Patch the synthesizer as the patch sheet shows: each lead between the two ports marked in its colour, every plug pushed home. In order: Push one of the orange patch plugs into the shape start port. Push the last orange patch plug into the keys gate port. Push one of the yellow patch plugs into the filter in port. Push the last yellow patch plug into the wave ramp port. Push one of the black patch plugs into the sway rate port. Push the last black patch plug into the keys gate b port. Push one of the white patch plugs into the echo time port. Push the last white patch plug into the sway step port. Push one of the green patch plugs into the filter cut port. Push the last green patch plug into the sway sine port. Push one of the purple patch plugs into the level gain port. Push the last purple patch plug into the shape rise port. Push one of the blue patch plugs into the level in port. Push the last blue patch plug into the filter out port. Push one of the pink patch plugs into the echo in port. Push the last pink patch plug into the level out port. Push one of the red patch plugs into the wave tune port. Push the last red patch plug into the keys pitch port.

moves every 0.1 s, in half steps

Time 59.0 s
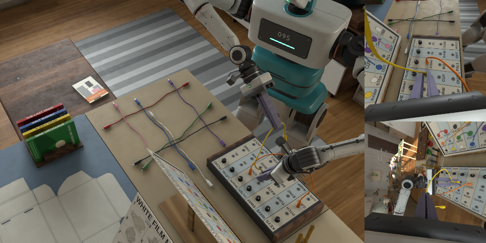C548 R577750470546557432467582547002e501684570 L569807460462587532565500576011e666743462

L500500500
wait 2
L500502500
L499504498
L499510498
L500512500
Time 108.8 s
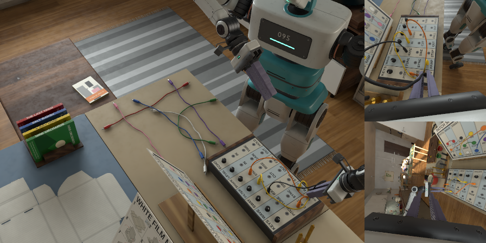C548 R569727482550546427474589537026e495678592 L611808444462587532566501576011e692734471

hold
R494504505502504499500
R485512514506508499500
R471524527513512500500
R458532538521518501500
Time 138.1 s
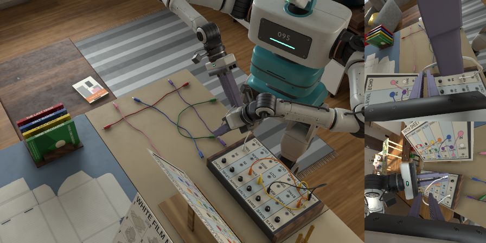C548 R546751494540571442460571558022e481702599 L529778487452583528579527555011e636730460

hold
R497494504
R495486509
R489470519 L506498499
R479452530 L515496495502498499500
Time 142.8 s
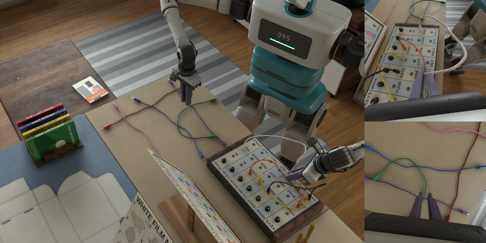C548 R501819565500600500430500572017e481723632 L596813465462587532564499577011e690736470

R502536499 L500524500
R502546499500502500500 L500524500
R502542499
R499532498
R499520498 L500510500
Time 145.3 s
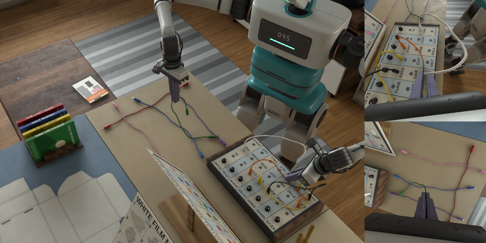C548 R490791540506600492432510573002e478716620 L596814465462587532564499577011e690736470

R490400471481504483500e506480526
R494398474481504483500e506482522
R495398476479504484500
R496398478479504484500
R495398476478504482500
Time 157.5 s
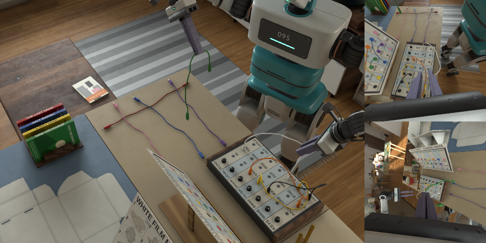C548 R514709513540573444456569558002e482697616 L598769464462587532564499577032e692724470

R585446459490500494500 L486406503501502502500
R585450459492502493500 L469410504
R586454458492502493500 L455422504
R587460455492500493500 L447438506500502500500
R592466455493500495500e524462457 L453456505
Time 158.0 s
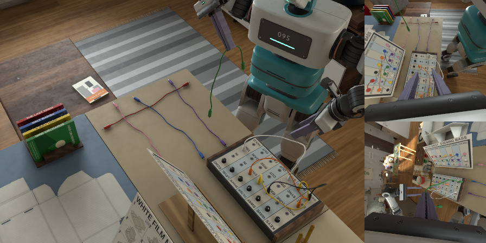C548 R538695502543566439461575553002e487687605 L589746465462587533565500576045e680718464

R594472455493502495500e528458457 L470472501
R595476454493502495500e531462454 L485486501
R595478454494500496500e535464449
R591482454496500495500e540466449 L500500500
R588484457496500495500
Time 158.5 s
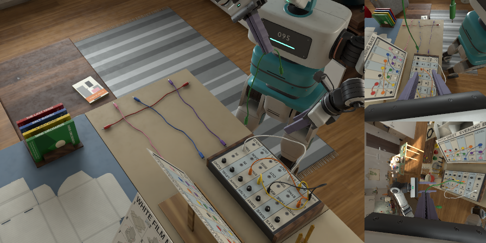C548 R565689489545562435464579550002e497676591 L585742465462587533565500576045e675716463

R579488462494502496500
R567490468494502496500
R552494475
R542494477496500497500
R536494483
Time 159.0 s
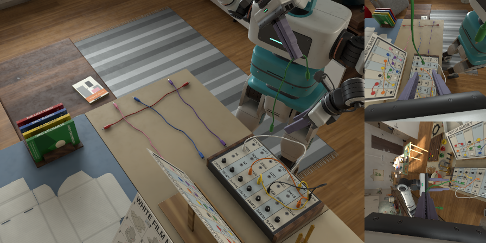C548 R582686480546558433467581548002e506670581 L585742465462587533565500576045e675716463

R529496486
R522496490e516490492
R514498493499500498500e512492497
hold
hold
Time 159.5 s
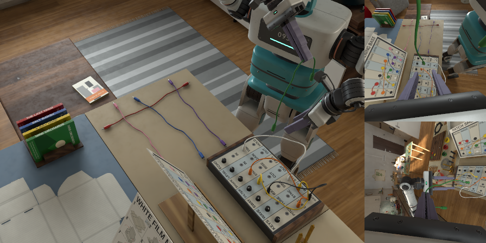C548 R588686477546557432468582547002e510668579 L585742465462587533565500576045e675716463

R500500500
hold
hold
hold
hold
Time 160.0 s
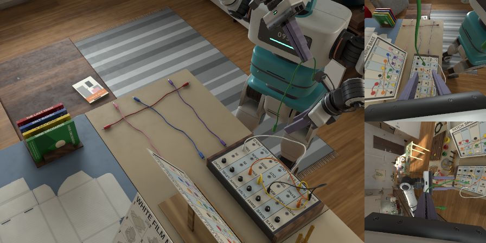C548 R588686477546557432468582547002e510668579 L585742465462587533565500576045e675716463

hold
hold
hold
hold
hold
hold
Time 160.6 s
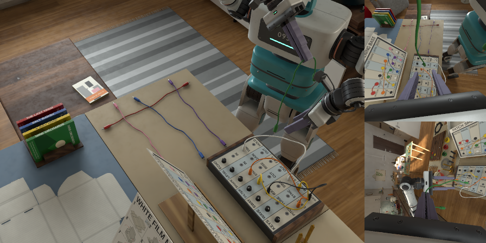C548 R588686477546557432468582547002e510668579 L585742465462587533565500576045e675716463

L495506503
L490514507503500501500
L484524512505500502500
L477530518506500504489e497506499
L473534522505500502500
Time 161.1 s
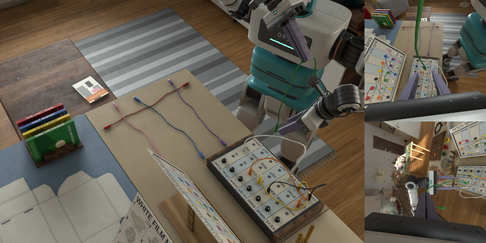C548 R588686477546557432468582547002e510669578 L581748468461585536565498576045e674718462

L471532523505500502500
L473528522
L479520517
L487512511
L493506508
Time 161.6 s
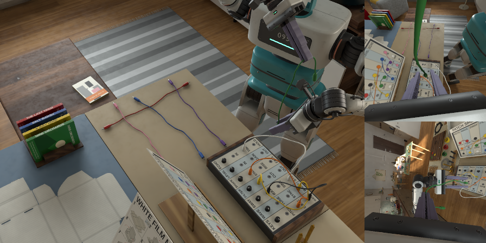C548 R588686477546557432468582547002e510669578 L575753473461584538565497576034e672720461

hold
L498500501
L500500500500500500466
hold
hold
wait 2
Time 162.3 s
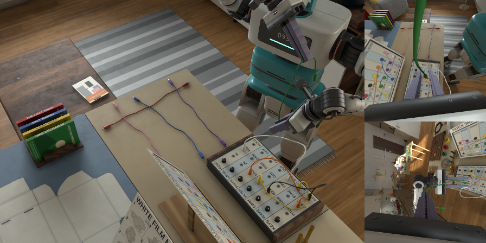C548 R588686477546557432468582547002e510669578 L575753473460584538565497576015e671720461

hold
hold
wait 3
R500510500
R500524500 L501502497
R500546500 L507510492497500499500
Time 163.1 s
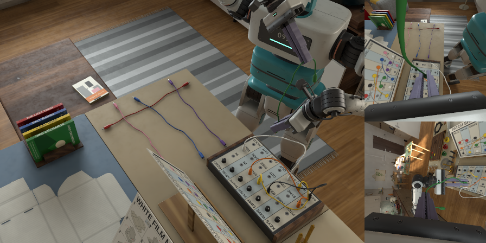C548 R588688477547557432468582547002e510669579 L575754473460584538565497576011e671720461

R498566501e484506503 L513522485495500498500
R500582500e484506503 L517548481493500499500
R500592500 L517574481493502499500
R500596500 L510594488495502498500
R500596500 L503602496497500499500
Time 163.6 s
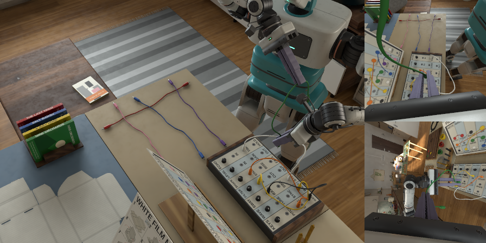C548 R588708477546557432468582547002e506672579 L578767469462586534566500575011e676725463

R500596500 L500606500
R500594500e518490491 L499604498
R500586500 L501594497
R500578500 L502584499e502522504
R499572503501500502500 L500570500e499516503
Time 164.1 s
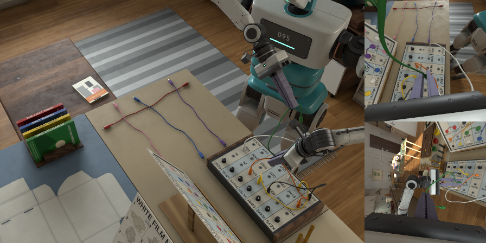C548 R588734477547557432468582547002e512668576 L578795469462586533566500575011e677734464

R499564503 L500550500
R500556500 L500536500
R497542499 L497526499
R500526500 L500516500
R502512499 L503508501
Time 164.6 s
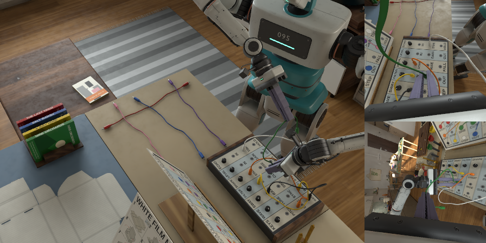C548 R588750478546557433467582547002e505680569 L578807469462586533566500576011e676738464

R500504500 L500502500
hold
hold
hold
L500502500
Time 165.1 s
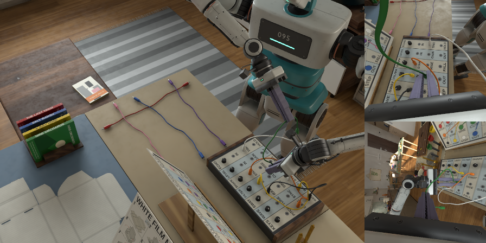C548 R588750478546557433467582547002e505681568 L578807469462586533565500576011e676738464

L500504500
L499510498
L499512498
L500514500
L500514500
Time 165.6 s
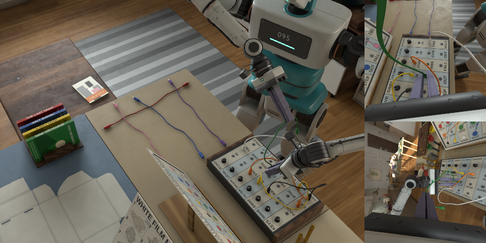C548 R588750478546557433467582547002e505681568 L578810469462586533565500576011e676739464

L500510500
L499508498
hold
hold
hold
L502508499
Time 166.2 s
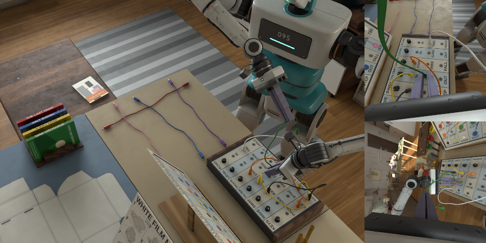C548 R588750478546557433467582547002e505681568 L578811469462586533566500576011e675739464

L502512499
L501518497
L501522497
L502524499
R498502496 L500524500
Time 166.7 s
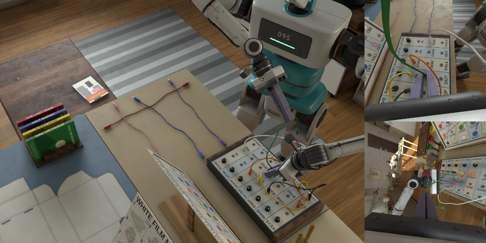C548 R588750478546557432467582547002e505681568 L578813469461586533565500576011e675740464

L500518500
hold
L502510499
L502504499
hold
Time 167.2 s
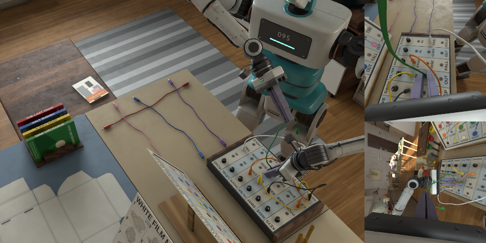C548 R587750478546557433467582547002e505681568 L578813469461586533565500576011e676740464

L499502498
hold
hold
L500502500497500499510
L500502500498500501508
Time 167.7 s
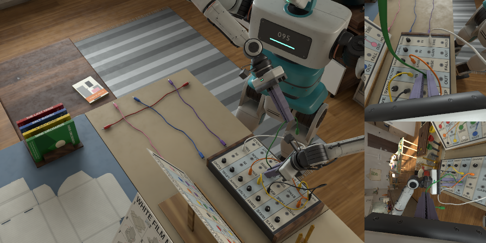C548 R587750478546557433467582547002e505681568 L578813469462586533566500576011e675740464

L501502497500500500500
hold
L498500501
hold
L500494500
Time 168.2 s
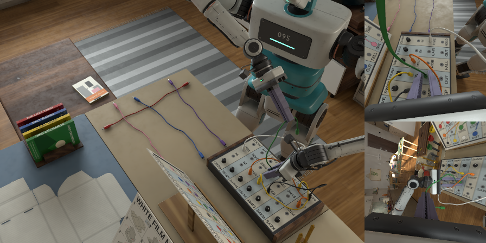C548 R587750477546557433467582547002e505681568 L578814469462586533566500576019e675740464

L504482498
L506462495
L509440491e511474499
L509420491e513464498
L505406497
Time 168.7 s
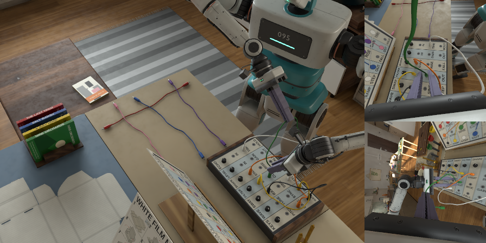C548 R587750477546557433467582547002e505681568 L580803467462586533565501576019e678735464

L504402498
L504400498
L508400494
L516402488
L529412490503504496526e504468498
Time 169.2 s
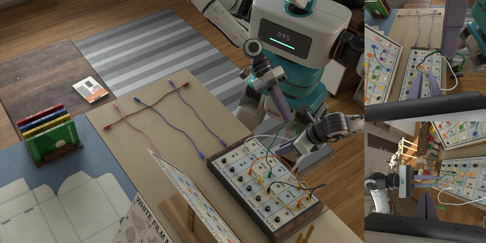C548 R587750477546557433467582547002e505681568 L582772465462586532565501576019e679727464

L546426502507510492500e503472501
L555454518512516488500e504480503
L560490537516522483500e500494500
L559512545517522481500
L552518544515522481500
